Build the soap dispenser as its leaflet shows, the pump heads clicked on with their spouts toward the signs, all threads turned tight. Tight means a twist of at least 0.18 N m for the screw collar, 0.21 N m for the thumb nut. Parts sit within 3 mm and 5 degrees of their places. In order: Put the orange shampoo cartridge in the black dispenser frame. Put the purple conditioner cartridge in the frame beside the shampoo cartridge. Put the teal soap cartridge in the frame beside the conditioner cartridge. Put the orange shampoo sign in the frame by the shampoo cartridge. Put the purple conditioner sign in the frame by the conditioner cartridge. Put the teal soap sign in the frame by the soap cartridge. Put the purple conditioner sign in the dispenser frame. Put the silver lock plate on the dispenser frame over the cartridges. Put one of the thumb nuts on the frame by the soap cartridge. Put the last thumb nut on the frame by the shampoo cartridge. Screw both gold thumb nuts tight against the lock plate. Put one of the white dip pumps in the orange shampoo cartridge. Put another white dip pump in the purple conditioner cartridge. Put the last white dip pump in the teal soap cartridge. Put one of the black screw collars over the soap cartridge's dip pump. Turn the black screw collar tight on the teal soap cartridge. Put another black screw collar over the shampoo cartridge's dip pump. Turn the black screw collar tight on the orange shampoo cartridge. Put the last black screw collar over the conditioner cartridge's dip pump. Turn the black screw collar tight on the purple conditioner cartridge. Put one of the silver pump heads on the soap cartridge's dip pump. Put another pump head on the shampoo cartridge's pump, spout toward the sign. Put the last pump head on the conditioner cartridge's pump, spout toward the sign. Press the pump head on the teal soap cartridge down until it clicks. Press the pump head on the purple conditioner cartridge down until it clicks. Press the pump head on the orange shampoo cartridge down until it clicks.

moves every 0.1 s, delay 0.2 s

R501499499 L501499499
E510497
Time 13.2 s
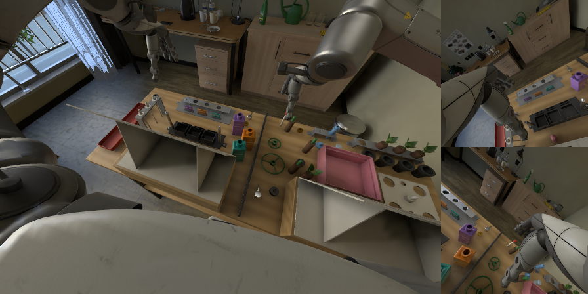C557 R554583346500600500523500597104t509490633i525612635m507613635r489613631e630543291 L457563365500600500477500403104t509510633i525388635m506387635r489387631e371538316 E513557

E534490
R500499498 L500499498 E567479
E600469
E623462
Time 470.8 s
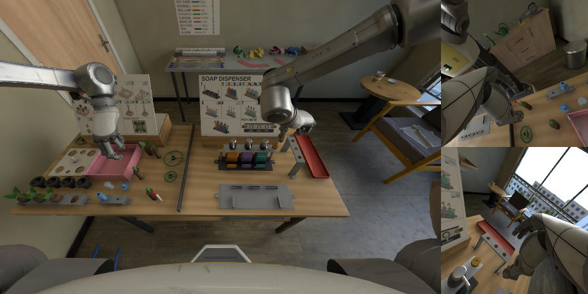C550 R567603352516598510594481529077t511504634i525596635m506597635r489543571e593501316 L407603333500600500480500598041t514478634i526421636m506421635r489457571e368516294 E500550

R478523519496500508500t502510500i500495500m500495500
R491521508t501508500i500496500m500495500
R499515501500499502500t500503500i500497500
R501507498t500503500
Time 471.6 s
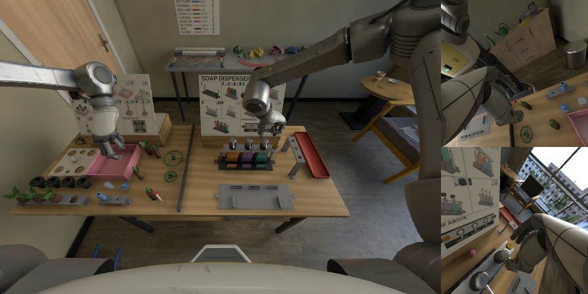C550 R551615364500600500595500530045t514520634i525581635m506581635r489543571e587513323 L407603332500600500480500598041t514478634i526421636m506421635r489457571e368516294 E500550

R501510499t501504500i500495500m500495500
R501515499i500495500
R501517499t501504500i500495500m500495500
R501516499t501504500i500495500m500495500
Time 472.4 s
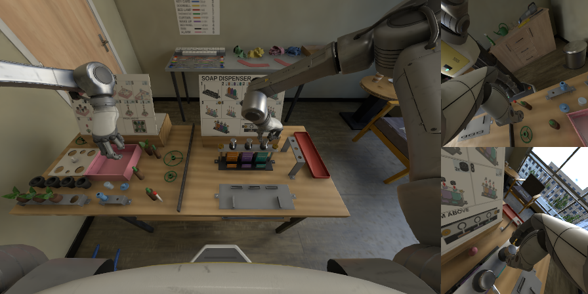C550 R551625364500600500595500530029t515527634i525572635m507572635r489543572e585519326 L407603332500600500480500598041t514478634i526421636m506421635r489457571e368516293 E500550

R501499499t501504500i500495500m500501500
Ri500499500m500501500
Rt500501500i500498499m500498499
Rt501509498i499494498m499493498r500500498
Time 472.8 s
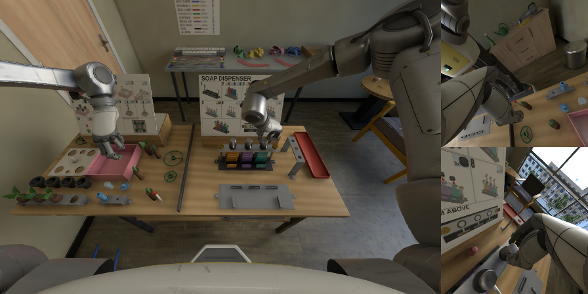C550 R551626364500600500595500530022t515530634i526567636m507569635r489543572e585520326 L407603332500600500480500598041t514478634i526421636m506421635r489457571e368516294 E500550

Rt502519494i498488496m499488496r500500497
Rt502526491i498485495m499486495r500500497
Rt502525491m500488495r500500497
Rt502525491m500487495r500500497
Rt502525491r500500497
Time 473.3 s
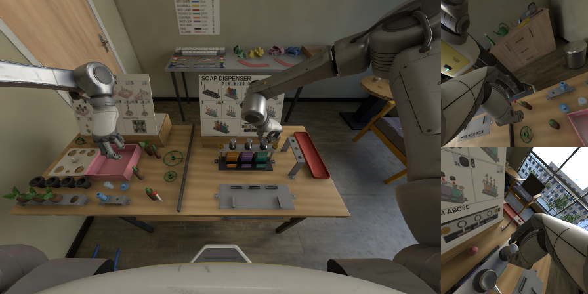C550 R551626364500600500595500530018t516532634i526565635m506567635r489543569e585520326 L407603332500600500480500598041t514478634i526421636m506421635r489457571e368516293 E500550

Rt502525491r500500497
R501499499500499500500t502525491r500501497
R501499499500497500500t502525491r500501497
R501499499500495500500t502525491r500501497
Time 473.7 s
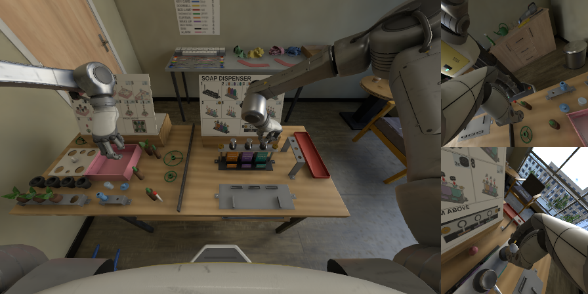C550 R551626364500600500595500530017t516533634i526565635m507567635r489544565e585520326 L407603332500600500480500598041t514478634i526421636m506421635r489457571e368516294 E500550

R501499499500495500500t502525491
R501499499500496500500t502523492i497488496m499489495r500501498
Rt502525491i497486495m499487494
Rt502525491r500501499
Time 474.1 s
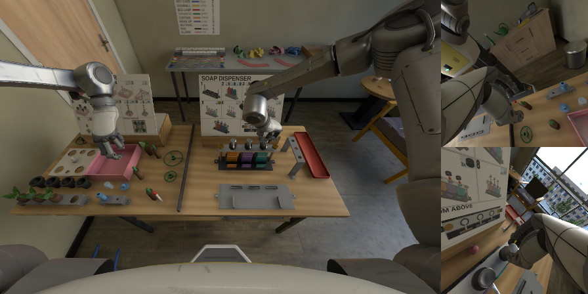C550 R551626364500600500593500536017t516533634i526565635m507567635r489545562e585519326 L407603332500600500480500598041t514478634i526421636m506421635r489457571e368516294 E500550

Rt502522493i498488496m500489496r500501499
Rt501519494i498490496m500491496
Rt500510497i499495498m500495498
Rt500501500i499500500m499500500r500499501
Rt500499500i500501500
Rm500501500
R501499498
Rt500499500i500501500m500501500
Rt499496500i500505500m500505500
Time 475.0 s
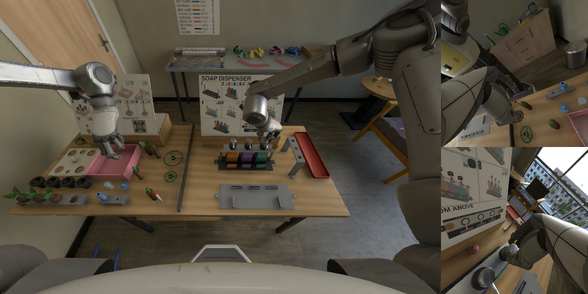C550 R551626364500600500593500537022t515530634i526567635m507569636r489545561e586519326 L407603333500600500480500598041t514478634i526421636m506421635r489457571e368516294 E500550

R501499499t499491499i499511499m500510499r500499505
Rt498490500i499513500m500512499r500499506
Rt498489500i499512500m500511500r500499506
Rt498490500i500511500m500510500r500499506
Rt498489500i500510500m500510500
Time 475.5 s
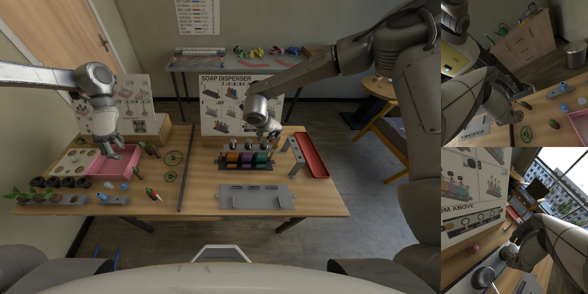C550 R551626364500600500593500538038t514523634i526577635m507578635r489544565e586519326 L407603333500600500480500598041t514478634i526421636m506421635r489457571e368516294 E500550

Rt498489500i500511500m500511500
Rt498489500i500511500m500511500r500500501
Rt498489500i500511500m500511500
Rt498489500i500511500m500511500
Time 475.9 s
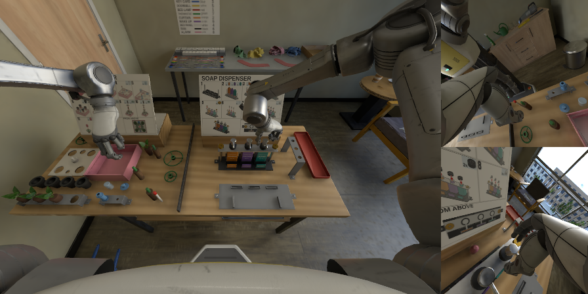C550 R551626364500600500593500538064t512510634i525590635m507591635r489543571e586519326 L407603333500600500480500598041t514478634i526421636m506421635r489457571e368516294 E500550

Rt498489500i500511500m500511500
Rt498490499m500511500
Ri500507500m500508500
hold
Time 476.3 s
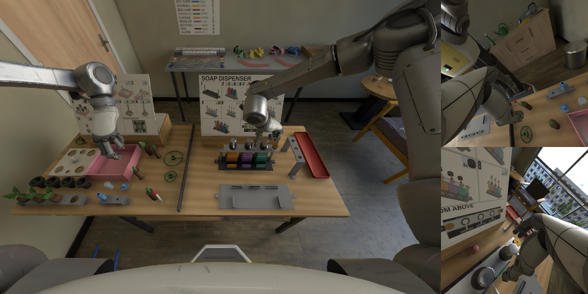C550 R551626364500600500593500537093t510496634i526605635m507605635r489543571e586519326 L407603333500600500480500598041t514478634i526421636m506421635r489457571e368516294 E500550

hold
Ri500501500
hold
hold
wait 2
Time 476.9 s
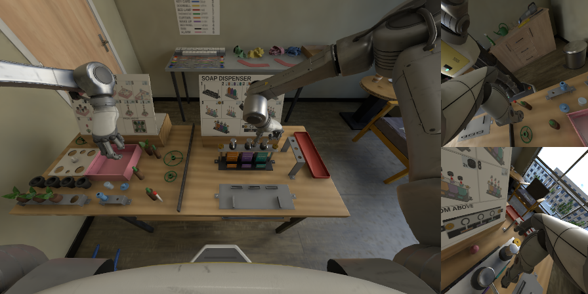C550 R551626364500600500593500538104t509490633i526613635m507612635r489543571e586519326 L407603333500600500480500598041t514478634i526421636m506421635r489457571e368516294 E500550

R501494499e497496500
R501485499
R505475495
R513468488
R523465481
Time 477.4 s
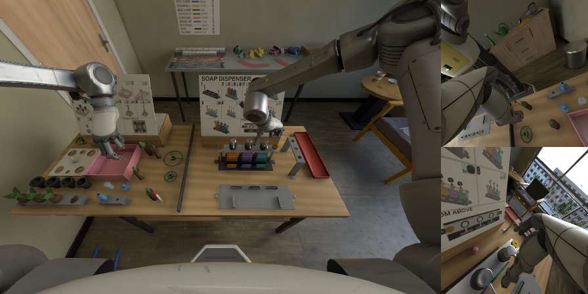C550 R552622364500600500593500538104t509490633i526613635m507612635r489543571e586516325 L407603332500600500480500598041t514478634i526421636m506421635r489457571e368516293 E500550

R533466474
R538468470500500500500
R539469469
R537470471
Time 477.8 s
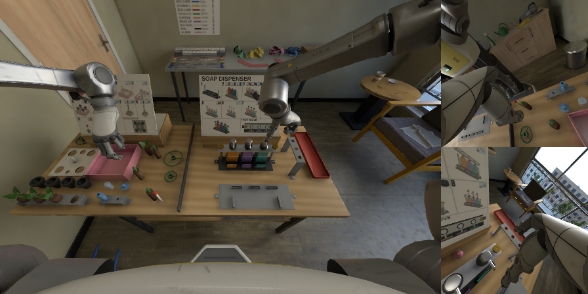C550 R562608355500600500593500538104t509490633i526613635m507612635r489543571e597506316 L407603332500600500480501598041t514478634i526421636m506421635r489457571e368516294 E500550

R535473472e533484462
R528484478
R517500486
R508508494
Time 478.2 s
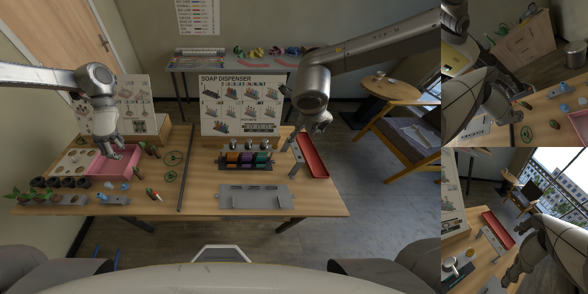C550 R577596343499600501593500538104t509490633i526613635m507612635r489543571e613497299 L407603333500600500480501598041t514478634i526421636m506421635r489457571e367516294 E500550

hold
R500501499
hold
hold
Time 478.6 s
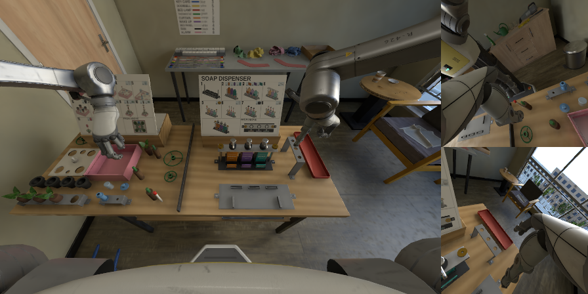C550 R580598341500600500593500538104t509490633i526613635m507612635r489543571e617498296 L407603333500600499480501598041t514478634i526421636m506421635r489457571e368516294 E500550

hold
hold
hold
hold
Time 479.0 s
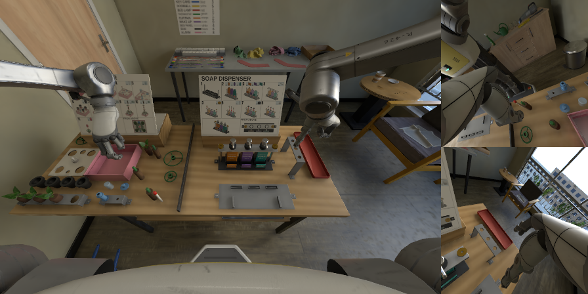C550 R580598341500600500593500538104t509490633i526613635m507612635r489543571e617498296 L407603333500600500480500598041t514478634i526421636m506421635r489457571e367516294 E500550

hold
hold
hold
hold
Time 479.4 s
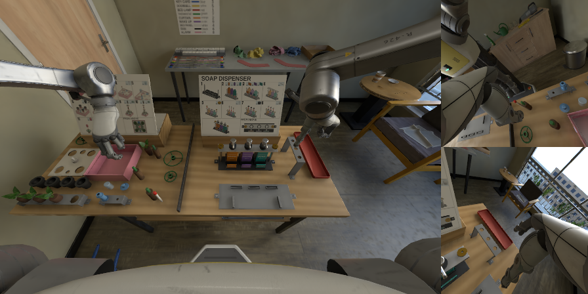C550 R580598341500600500593500538104t509490633i526613635m507612635r489543571e617498296 L407603333500600500480500598041t514478634i526421636m506421635r489457571e368516294 E500550

hold
hold
hold
hold
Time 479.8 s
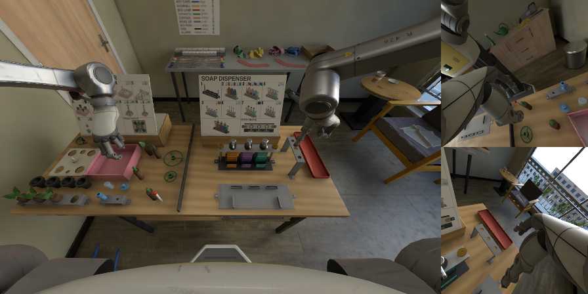C550 R580598341500600500593500538104t509490633i526613635m507612635r489543571e617498296 L407603333500600500480500598041t514478634i526421636m506421635r489457571e368516294 E500550

done
